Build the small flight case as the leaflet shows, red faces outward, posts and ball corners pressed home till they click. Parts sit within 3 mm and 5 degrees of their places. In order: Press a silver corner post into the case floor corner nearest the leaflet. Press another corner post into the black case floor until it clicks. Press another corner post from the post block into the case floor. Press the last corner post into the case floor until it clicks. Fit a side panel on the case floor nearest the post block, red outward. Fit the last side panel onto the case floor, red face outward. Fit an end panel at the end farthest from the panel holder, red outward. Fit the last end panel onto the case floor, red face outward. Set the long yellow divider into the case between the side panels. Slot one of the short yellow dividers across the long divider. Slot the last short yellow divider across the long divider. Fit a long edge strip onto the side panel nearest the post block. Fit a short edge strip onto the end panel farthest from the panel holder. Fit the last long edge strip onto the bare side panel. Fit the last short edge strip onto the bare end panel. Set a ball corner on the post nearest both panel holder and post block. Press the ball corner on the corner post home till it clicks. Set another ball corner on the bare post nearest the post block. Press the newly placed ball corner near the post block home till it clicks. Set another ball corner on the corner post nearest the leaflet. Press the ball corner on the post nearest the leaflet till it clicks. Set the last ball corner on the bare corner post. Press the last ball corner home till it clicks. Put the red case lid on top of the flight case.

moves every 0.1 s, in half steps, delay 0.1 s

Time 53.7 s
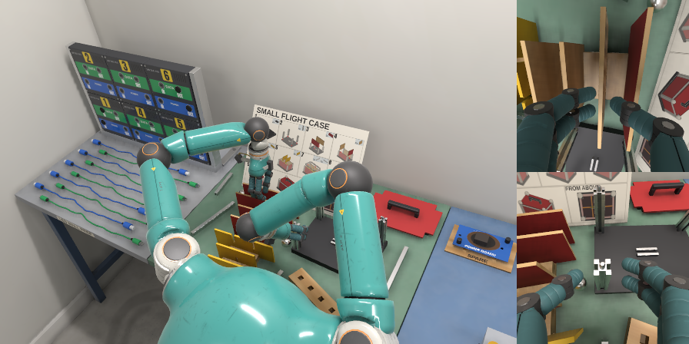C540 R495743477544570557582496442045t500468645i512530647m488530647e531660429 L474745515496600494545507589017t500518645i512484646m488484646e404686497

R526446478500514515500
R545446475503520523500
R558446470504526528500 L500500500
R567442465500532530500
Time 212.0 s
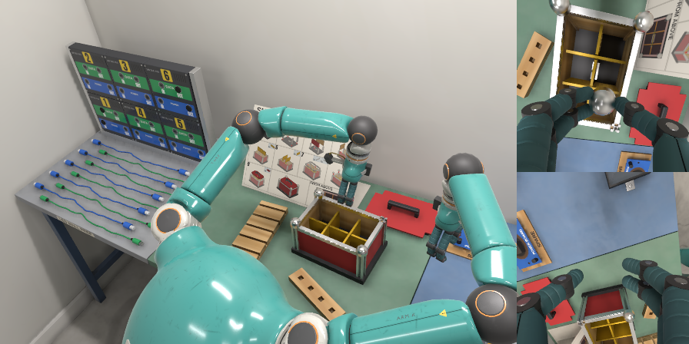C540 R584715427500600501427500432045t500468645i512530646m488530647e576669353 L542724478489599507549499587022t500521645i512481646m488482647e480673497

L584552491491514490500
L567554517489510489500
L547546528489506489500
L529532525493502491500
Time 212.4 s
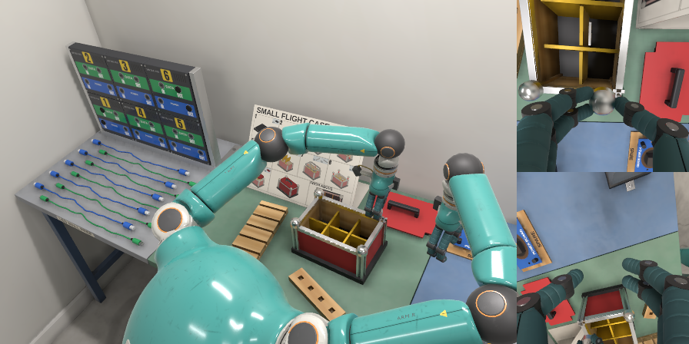C540 R584715427500600501427500432045t500468645i512530646m488530647e576669353 L559735477495600501557502582022t500521645i512481646m488482647e489682492

L514516514496500494500
hold
hold
L500500500
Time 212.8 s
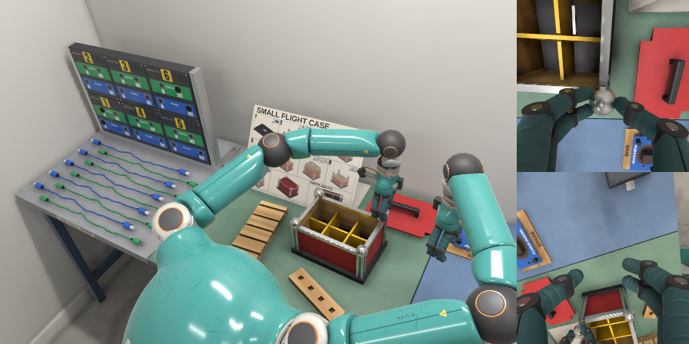C540 R584715427500600501427501432045t500468645i512530646m488530647e576669353 L562738480499600498557502582022t500521645i512481646m488482647e489684493

hold
L500504500
L498514499498500499500
L498520499496500498500
L499520502
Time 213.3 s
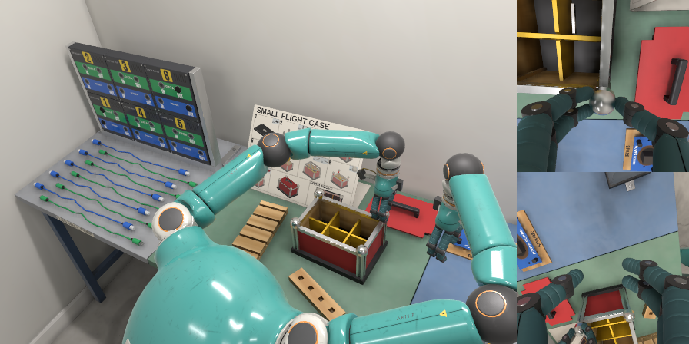C540 R584715427500600501427500432045t500468645i512530646m488530647e576669353 L561741480499600497557503582022t500521645i512481646m488482647e488685494

L499512502
L500506500
hold
hold
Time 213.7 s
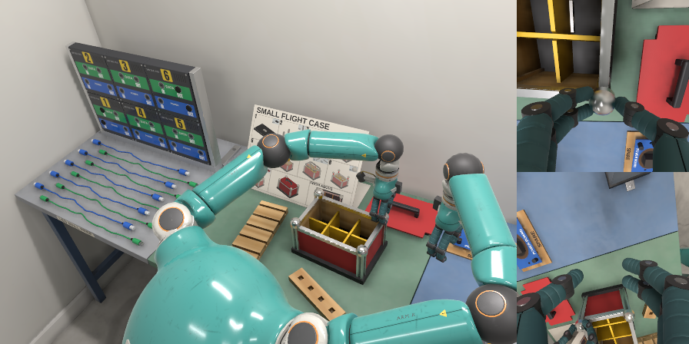C540 R584715427500600501427500432045t500468645i512530646m488530647e576669353 L561743480499600496557503582022t500521645i512481646m488482647e488686494

L500502500t500489496i500508497m500509497
L500504500t500501500i500500501m500501500
L500502500t500502500i500498500m500499500
Lt500503500i500497500m500497500
L500500500t500503500i500496500m500496500
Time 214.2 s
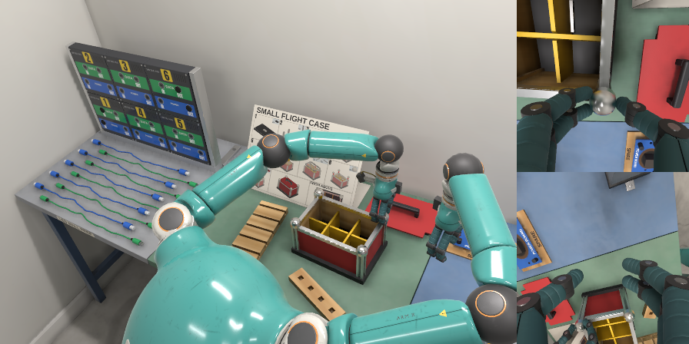C540 R584715427500600501427500432045t500468645i512530646m488530647e576669353 L561743480499600496557503582027t500524645i512479647m488480647e488686494

L500496500t500505500i500493500m500491500
L500488500m500493500
L500480500t500502500i500496500
L501476503504500500500
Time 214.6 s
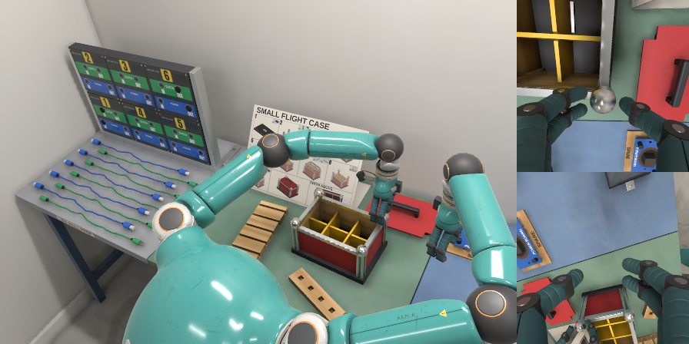C540 R584715427500600501427500432045t500468645i512530646m488530647e576669353 L561741480499600496557503582038t500528645i512473647m488473647e488685494

L503478503509500499500
L502488501
hold
hold
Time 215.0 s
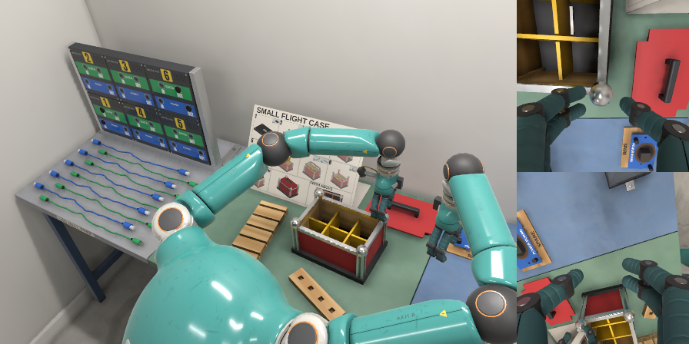C540 R584715427500600501427500432045t500468645i512530646m488530647e576669353 L562738480500600500557500582039t500528645i512473647m488472647e488683493

Lt500496500i500504500m500505500
Lt500489500i500512500m500513500
Lt500489500i500512500
Lt500489500i500512500m500513500
Lt500497499i500503499m500504499
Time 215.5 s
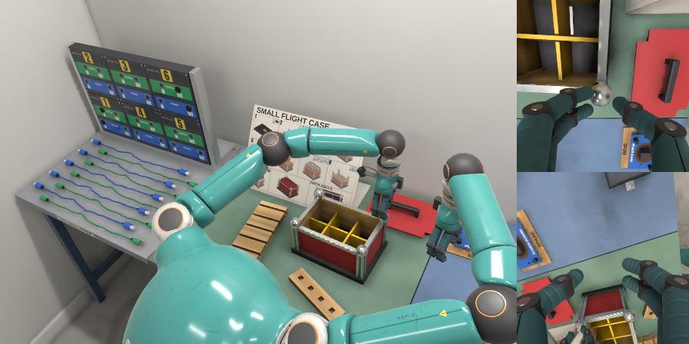C540 R584715427500600501427500432045t500468645i512530646m488530647e576669353 L562738480500600500557500582016t500517645i512484647m488484647e488683493

Lt500486494i500512495m500512495
Lt500497500i500502500m500502499
Lt500489496i500510497m500510497
Lt500504503i500498502m500498502
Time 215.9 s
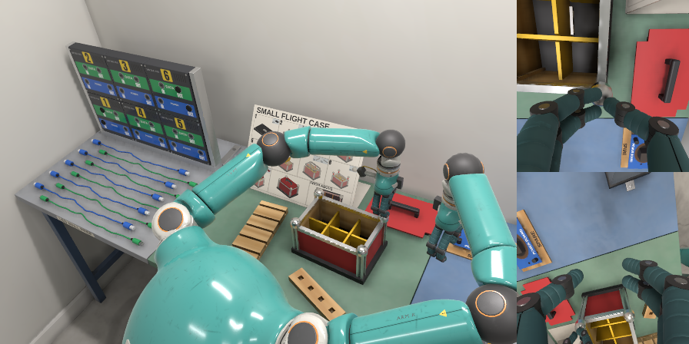C540 R584715427500600501427500432045t500468645i512530646m488530647e576669353 L562738480500600500557500582001t500509643i512491645m488492645e488683493

Lt500496499i500503499m500503499
L500502500t500487494i500510496m500510496
L500508500t500500501i500500501m500500501
L500514500t500496498i500504499m500504499
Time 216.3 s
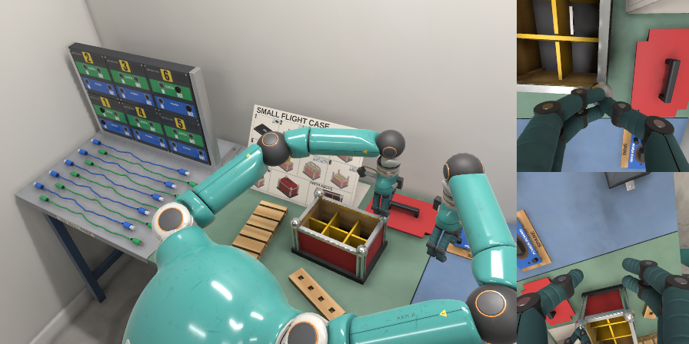C540 R584715427500600501427500432045t500468645i512530646m488530647e576669353 L562738480500600500557500582000t500504642i512496644m488496644e488683493

L499516502t500508504i500494503m500494503
L499524502i500492504m500492503
L499530502i500491505m500490504
L499536502t500507503i500490504m500489504
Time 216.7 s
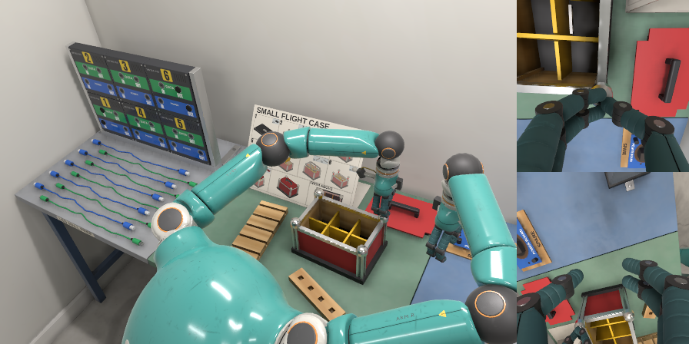C540 R584715427500600501427501432045t500468645i512530646m488530647e576669353 L562738480501600501557499582000t500507643i512496643m488496644e488684493

Lt500508504i500488505m500488505
Li500486507m500486506
Li500484508m500484507
Li500483508m500483507
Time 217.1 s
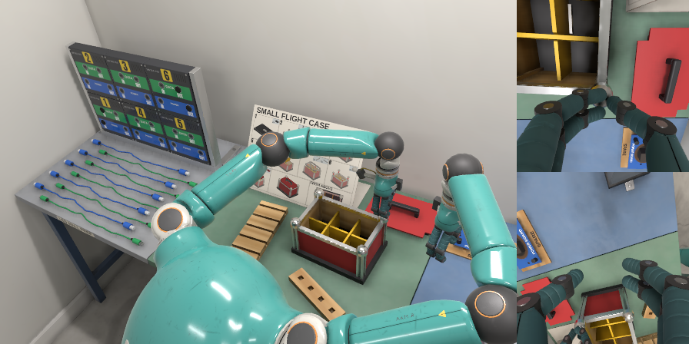C540 R584715427500600501427501432045t500468645i512530646m488530647e576669353 L562739480501600501557499582001t500514647i512496643m488496643e488684493

Lt500503499i500477508m500477507
L500522500t500511499i500466507m500466506
L498510499t500517499i500455505m500455504
L496490494i500452502m500453501
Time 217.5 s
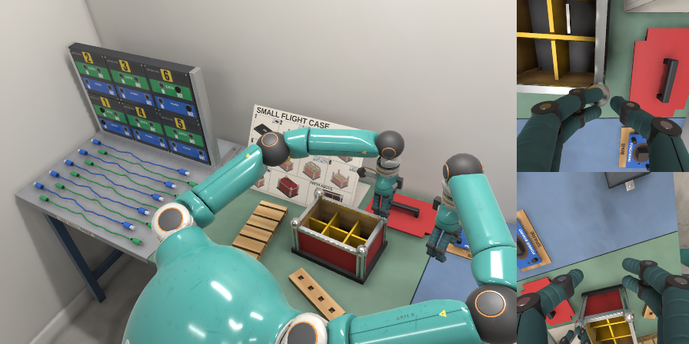C540 R584715427500600500427500432045t500468645i512530646m488530647e576669353 L562738481500600500557500582028t500523646i512479647m488476648e488684493

L498468495i500469499m500475499
L500442500i500504498m500506499
L500442500i500517500m500517500
L500456500i500518500m500516500
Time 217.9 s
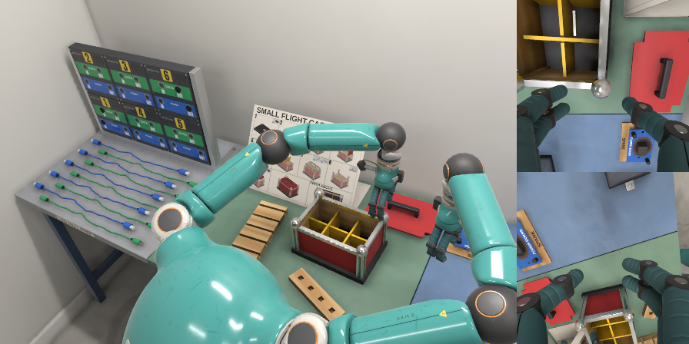C540 R584714427500600501427501432045t500468645i512530646m488530647e575669353 L562729480500600500557500582055t500531646i512459647m488460647e488679491

L500472500
L500486500m500504500
hold
hold
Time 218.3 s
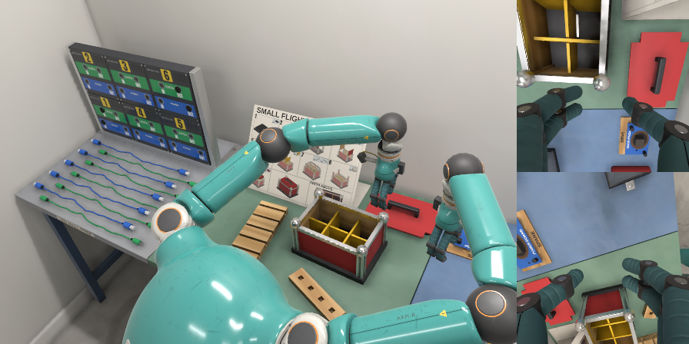C540 R584715427500600501427501432045t500468645i512530646m488530647e576669353 L562725480500600500557500582046t500532646i512469647m488469647e488677489

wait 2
B500500501
B500500510
B500499527
B501498544
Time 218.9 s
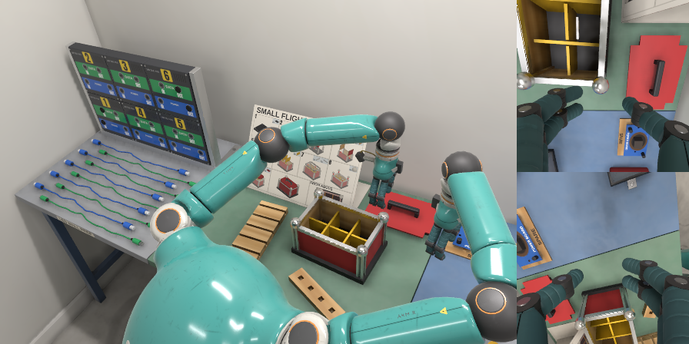C540 R583715432500600501430501429045t500468645i512530646m488530647e577669358 L558725484500600500554500584046t500532646i512469647m488469647e485677491

B501498555
B501499559
B501499556
B501499548
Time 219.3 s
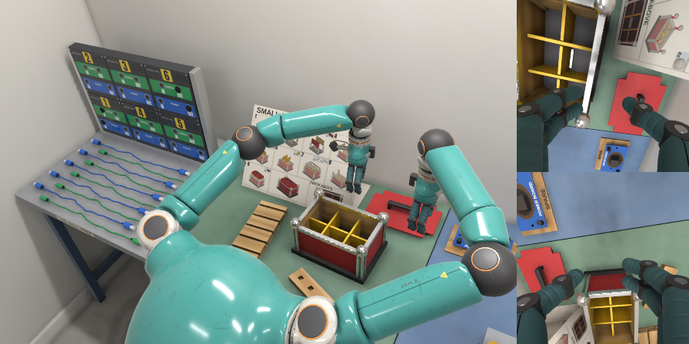C540 R575715455500600500443500418045t500468645i512530646m488530647e581669381 L541725502500600500539500592046t500532646i512469647m488469647e468677496

B500499533
B500500514
hold
hold
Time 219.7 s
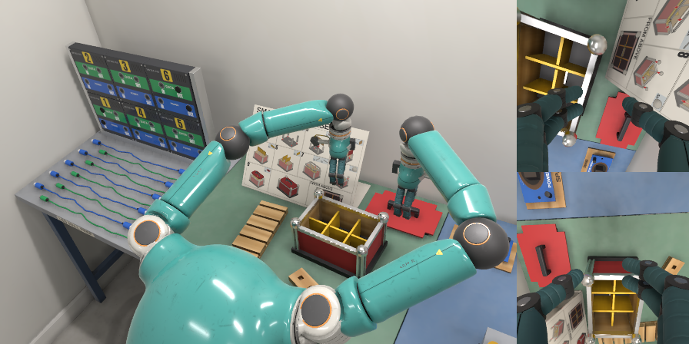C540 R571715462500600500448500415045t500468645i512530646m488530647e582669389 L535725507500600500533500594046t500532646i512469647m488469647e462678497

hold
hold
hold
R500504504500508500500t500504500i500495500m500495500 L493494506500504500500
R502508510500516500500 L484488513500508500500
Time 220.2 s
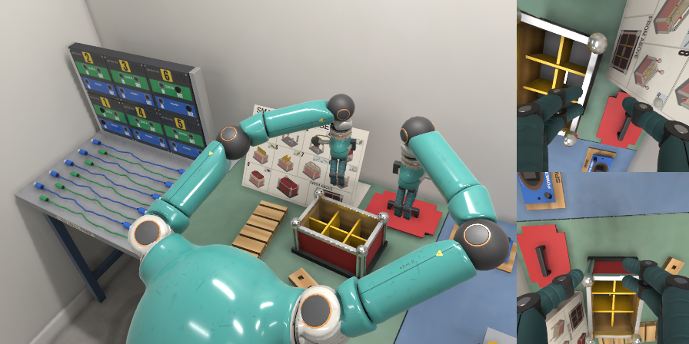C540 R571715462500600501447501415045t500468645i512530646m488530647e582669389 L535725507499600500534500594046t500532646i512469647m488469647e461677497

R504514517500530500500t500504500i500495500m500495500 L470480526500514500500
R507522525501546498500t500504500i500495500m500495500 L453472539500522500500
R508528532503558499500t500504500m500496500 L441468549500530500500
R509530536503564499500t500501500i500500501m500499500e494500526 L431472558500536500500
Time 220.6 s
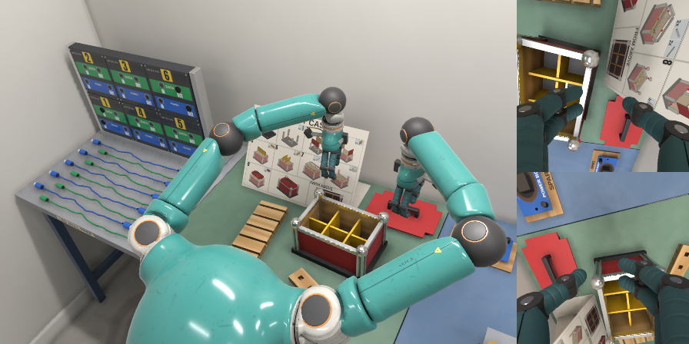C540 R572719466500600501426501433033t500474645i512524646m488524647e582670393 L527720514500600501546500589046t500532646i512469647m488469647e453675502

R511532537503568499500t500506499i500495499m500495499e492498529 L425482562500538500500
R509532536502568501500t500502500i500499500m500499500e494502530 L424492564500538500500
R509532536502568501500t500505499i500495499m500495499e494506530 L426496564500538500500
R511534537503568499500t500499501i500501500m500501500e493508532 L427502561499536502500
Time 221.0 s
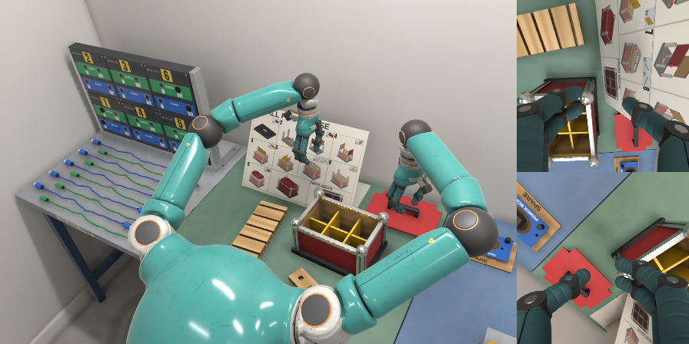C540 R574726474500600502402501478026t500478645i512521646m488521646e580670400 L510716528500600501570499572046t500532646i512469647m488469647e438674510

R511534537503568499500e493510532 L434502555499532502500
R509532536504568502500e491506531 L444498546500528500500
R510532534504568502500e491506533 L462500530500520500500
R511532537503568499500e489508532 L477500519500512500500
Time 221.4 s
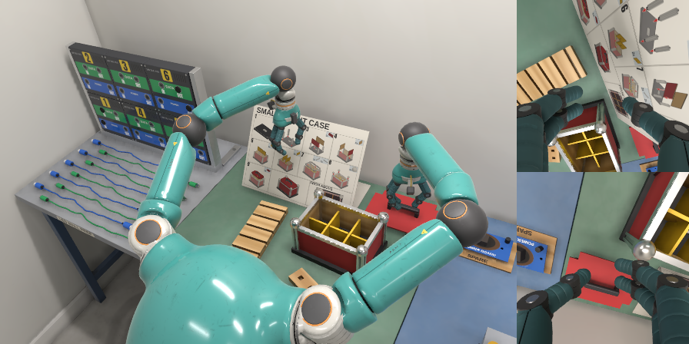C540 R576733483501600503405500530028t500477646i512522646m488522646e578672407 L497716539500600500584500554046t500532646i512469647m488469647e428676513

R511532537502568501500e490514535 L490500509
R509534536504568502500e489512532
R509532536504568502500
R509532536504568502500
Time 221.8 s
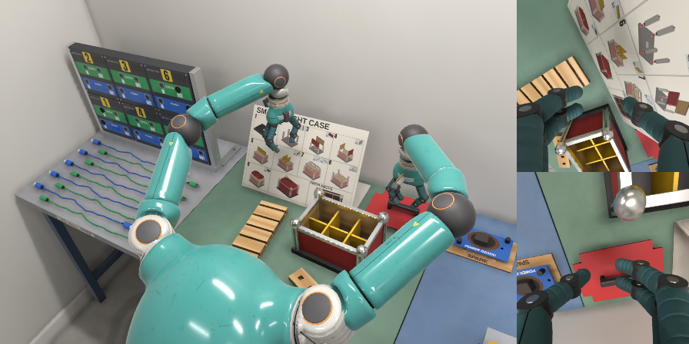C540 R579740491502600504433498574028t500477646i512522646m488522646e576675415 L495716541500600500586500551046t500532646i512469647m488469647e427676514

R511532537504568502500
R511532537504568502500e483516536
R509532536504568502500e480514537
R509532536504568502500e480520537
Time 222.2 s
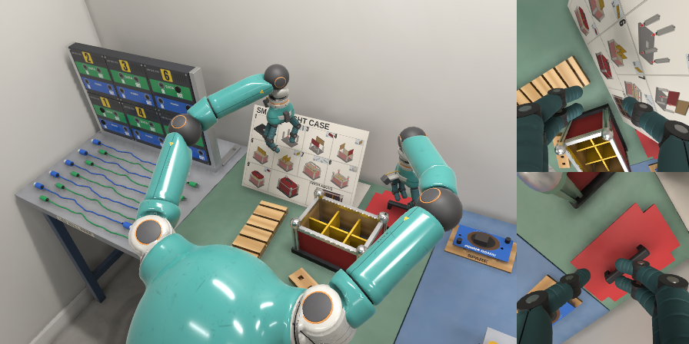C540 R581747499502600505479495598028t500477646i512522646m488522646e572679424 L495716541500600500586500551046t500532646i512469647m488469647e427676514

R511532537504568502500e479524535
R510532534504566502500e480528537
R508526532504558502500e478522532
R506526526504550502500
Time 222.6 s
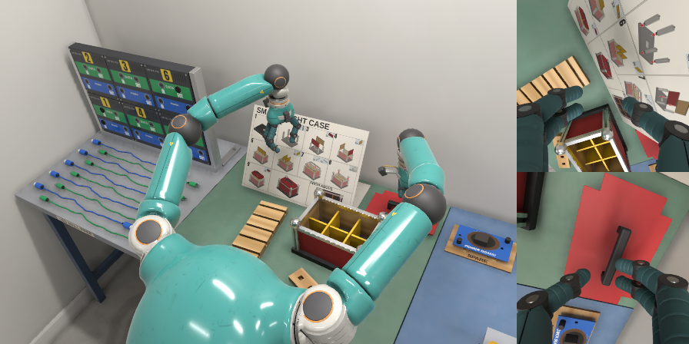C540 R583754507503600506530493595028t500477646i512522646m488522646e567685432 L495716541500600500586500551046t500532646i512469647m488469647e427676514

R504516521504536502500
R504510512502522501500
R502504505
R500502500500502500500
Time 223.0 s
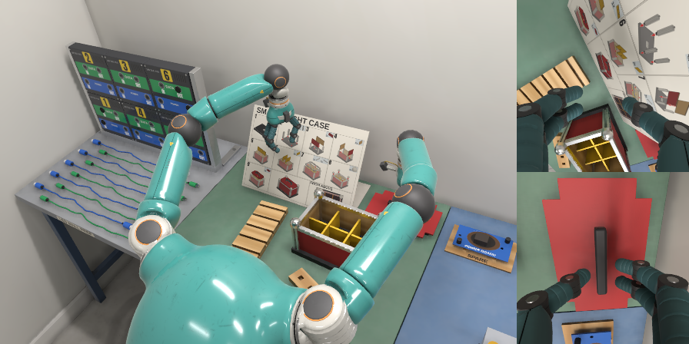C540 R584758511503600507552492585028t500477646i512522646m488522646e565688435 L495716541500600500586500551046t500532646i512469647m488469647e427676514

hold
hold
R500514500
R497526501
R497532501
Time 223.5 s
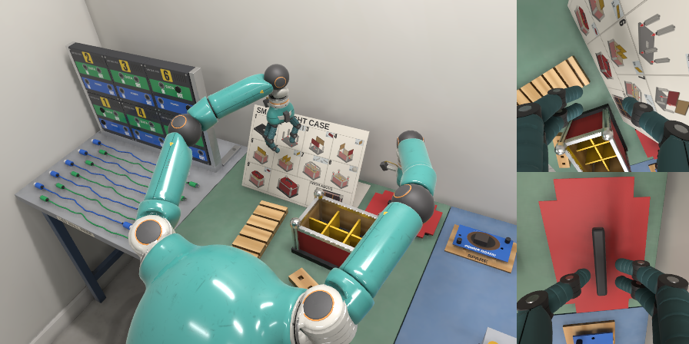C540 R584760511503600507552492585028t500477646i512522646m488522646e565689436 L495716541500600500586500551046t500532646i512469647m488469647e427676514

R499528502500500500500
R500518500
hold
hold
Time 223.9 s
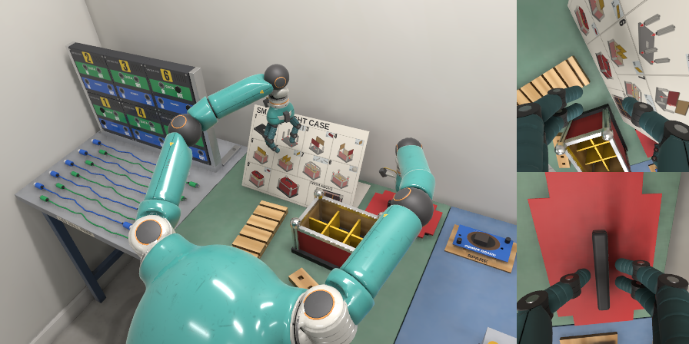C540 R584765511503600507552493585028t500477646i512522646m488522646e565691436 L495716541500600500586500551046t500532646i512469647m488469647e427676514

R500500500t500505500i500496500m500497500
Rm500496500
Rt500505500i500496500m500496500
Rt500505500i500496500m500496500
Rt500505500i500496500m500496500
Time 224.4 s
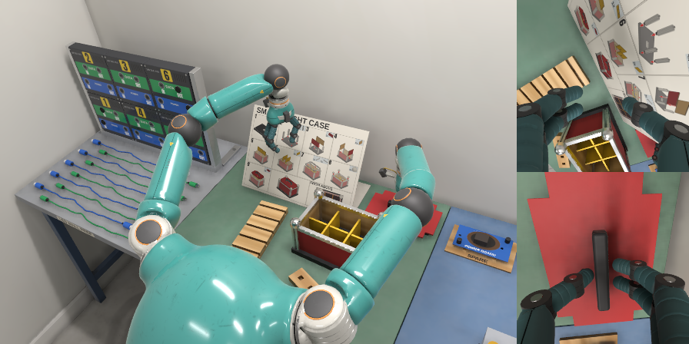C540 R584765511503600507552493585019t500482646i512518646m488518646e565691436 L495716541500600500586500551046t500532646i512469647m488469647e427676514

Rt500505500i500496500m500496500
Rt500499499i500496500m500496500
Rt500502499i500499500m500499500
Rt500515493i500490496m500491496
Rt500528485i500481491m500482491
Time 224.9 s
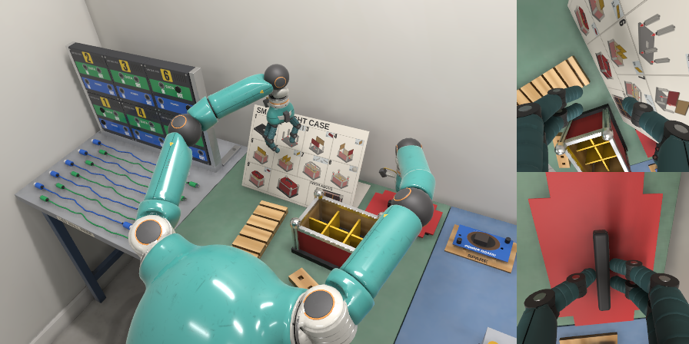C540 R584765511503600507552493585014t500484645i512515647m488515647e565691436 L495716541500600500586500551046t500532646i512469647m488469647e427676514

R500498500t500535478i500474487m500474487
R500486500t500533479i500474487
R499470497t500532480
R501450487 L500500500
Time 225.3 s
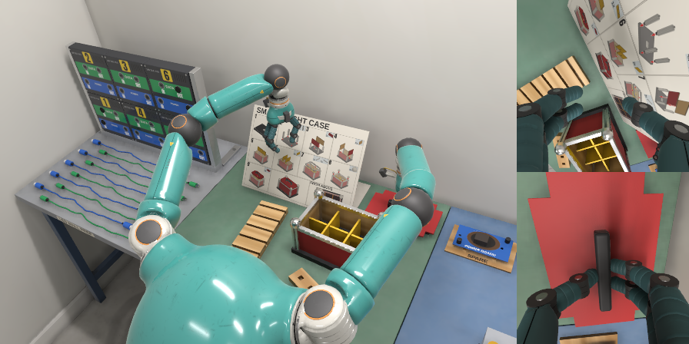C540 R584763511503600507552493585009t500488644i512514646m488514646e566690435 L495716541500600500586500551046t500532646i512469647m488469647e427676514

R502432475e512450472 Le502500501
R501410466e512432460
R502394458
R502388453
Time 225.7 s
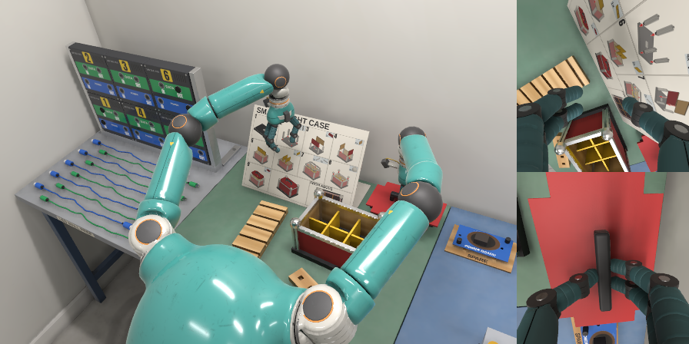C540 R584746505503600507552492585009t500488644i512514646m488514646e569677427 L495716541500600500586500551046t500532646i512469647m488469647e427676514

R501384451499502502500
R494388448e505442446
R482394445e500440444
R456410439498502499500
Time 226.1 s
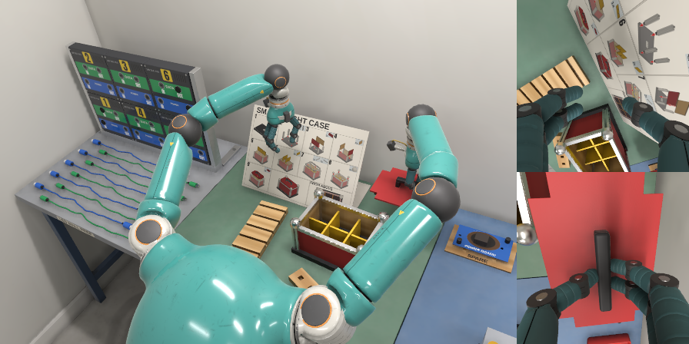C540 R583722494503600507553492585009t500488644i512514646m488514646e570663414 L495716541500600500586500551046t500532646i512469647m488469647e427676514

R433430433
R413458433500502500500
R400484439499504502500e516494450
R388504451e513504473
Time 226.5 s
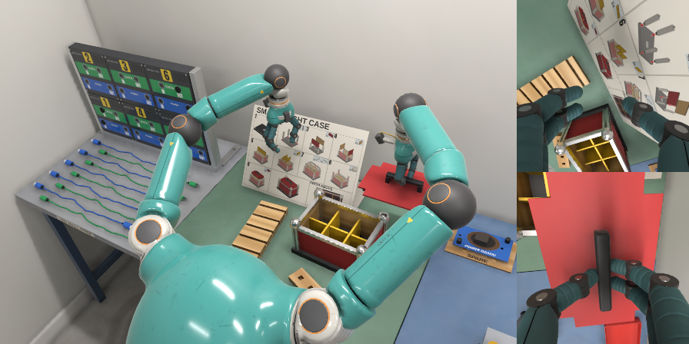C540 R567709479504600507554492584009t500488644i512514646m488514646e572657400 L495716541500600500586500551046t500532646i512469647m488469647e427676514

R386520466497504501500e505506498
R385538489e496508526
R395552513500502500500e485504548
R410558528e475502559
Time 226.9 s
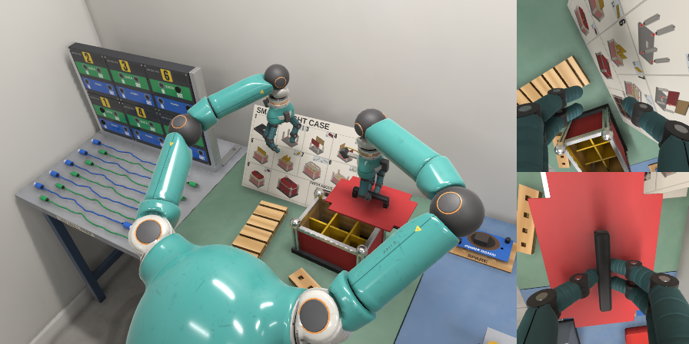C540 R543715474504600506556493583009t500488644i512514646m488514646e571658404 L495716541500600500586500551046t500532646i512469647m488469647e427676514

R432554534t500531481i500473486m500474487e474504558
R456540527
R475522518
R488510508
